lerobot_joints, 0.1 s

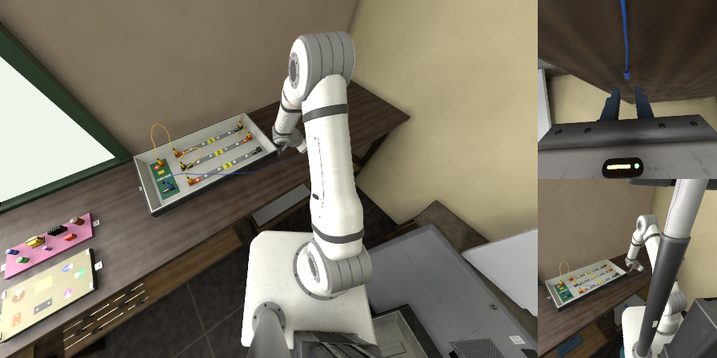R joints -16 41 116 -81 49 -31, 587 -25 48, 34 -68 -65, 89 46 -1, 23. Torso joints 474. Camera -8 153 686, 53 2 -85, 4 -100 0
{"j1.pos": -15.7, "j2.pos": 40.5, "j3.pos": 116.5, "j4.pos": -81.0, "j5.pos": 49.1, "j6.pos": -31.0, "grip.pos": 21, "t1.pos": 473.8}

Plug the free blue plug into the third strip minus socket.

{"j1.pos": -14.1, "j2.pos": 42.7, "j3.pos": 115.6, "j4.pos": -83.5, "j5.pos": 48.3, "j6.pos": -29.4, "grip.pos": 21, "t1.pos": 473.8}
